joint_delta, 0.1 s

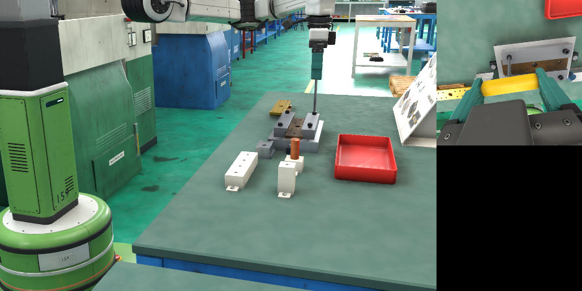R joints -62 82 77 97 -83 -103 -39, 788 110 179, 0 0 -100, 9 -100 0, 83. Torso joints 393. Base. Camera 911 -1238 398, -28 91 -31, 96 29 -1

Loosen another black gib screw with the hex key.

R501493495500507494232491 B500500500
